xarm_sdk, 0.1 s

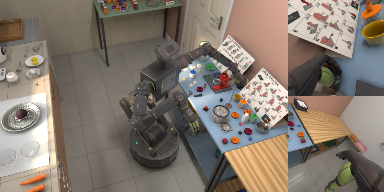R 450 -197 302, 0 0 -100, 100 0 0, 96, tips 15 -12 123, 21 106 124, 4 106 125, -13 107 122, -28 104 102. L 417 669 15, -1 8 -100, -97 -26 -1, 19, tips 15 -29 124, 24 -64 125, 6 -62 125, -10 -40 65, -21 -39 59. Base. Camera 907 -1100 1569, -48 50 -72, 72 70 0
right.set_servo_cartesian([449.8, -197.4, 301.6, -179.9, 0.1, 90.0])
right.set_gripper_position(850)
right.move_thumb(14.9, -12.0, 123.1)
right.move_index(21.1, 105.6, 124.2)
right.move_middle(3.9, 106.3, 125.3)
right.move_ring(-12.5, 106.7, 121.6)
right.move_little(-28.1, 104.3, 102.2)
left.set_servo_cartesian([417.1, 668.6, 15.3, -179.3, 4.7, -75.0])
left.set_gripper_position(168)
left.move_thumb(14.9, -29.1, 124.2)
left.move_index(23.9, -64.3, 125.4)
left.move_middle(6.5, -61.8, 125.4)
left.move_ring(-9.8, -40.1, 65.1)
left.move_little(-21.1, -38.9, 58.9)
base.move(0.0, 0.0, 0.0)

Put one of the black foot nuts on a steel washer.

right.set_servo_cartesian([449.9, -197.3, 301.6, -179.8, 0.1, 90.0])
left.set_servo_cartesian([416.6, 667.9, 14.1, -179.5, 4.6, -75.1])
left.set_gripper_position(28)
left.move_thumb(16.6, -43.9, 119.7)
left.move_index(22.9, -57.3, 123.6)
left.move_middle(5.4, -55.0, 122.7)
left.move_ring(-9.9, -40.1, 62.1)
left.move_little(-20.1, -38.9, 55.9)
